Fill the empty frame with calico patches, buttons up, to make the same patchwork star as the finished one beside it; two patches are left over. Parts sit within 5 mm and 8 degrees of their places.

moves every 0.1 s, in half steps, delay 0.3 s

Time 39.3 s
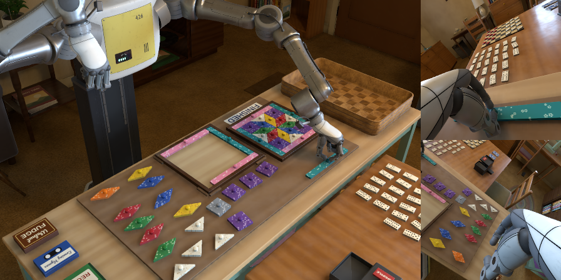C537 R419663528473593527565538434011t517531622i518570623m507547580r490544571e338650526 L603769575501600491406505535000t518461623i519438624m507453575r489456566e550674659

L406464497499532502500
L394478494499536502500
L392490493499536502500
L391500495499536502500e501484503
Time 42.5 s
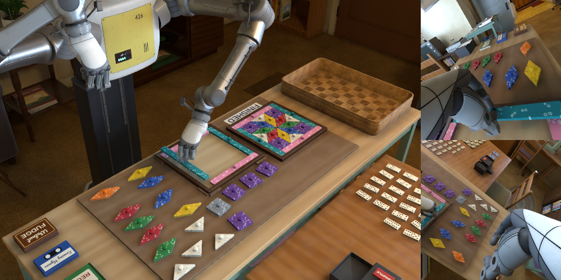C537 R419663528473593526565538434011t517531622i518570623m507547580r490544571e338650526 L475762567485599498533507594000t518460623i519438624m507453574r489455565e536655635

L504510498504502505500t499496499
L500510500501504503500t499496499
L501506503500508500500t499496499
L510500492498510499500t499496499
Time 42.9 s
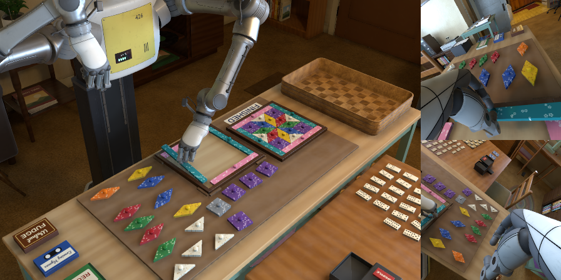C537 R418663527473593526565538434011t517531622i518570623m507547580r490544571e338650526 L475764567481598503536504593000t518460622i519438624m507453574r489455565e527647626

L523498474t499496499
L527500470t499497499
L520500479499498497500t499497499
L508504495496498495500t499497499
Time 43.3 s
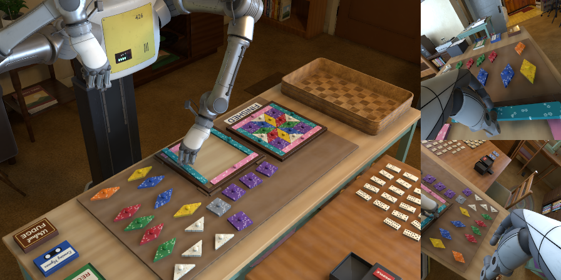C537 R419663528473593526565538434011t517531622i518570623m507547580r490544571e338650526 L476765565481598504540504591000t518460623i519438624m507453574r489455565e521644621

L501508503492498493500t499496499
L497508505492498493500t499496498
L495506501493494496500t499496498i500503499
L495504501497494498500t499496498
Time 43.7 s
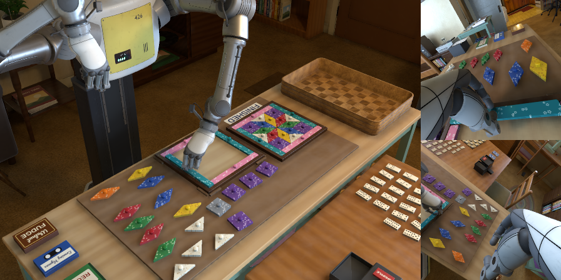C537 R418663527473593527565538434011t517531622i518570623m507547580r490544571e338650526 L479766561482598503540504592000t518460623i519438624m507453574r489455565e519644620

Lt499496499
Lt499496499
Lt499496499
Lt499496499
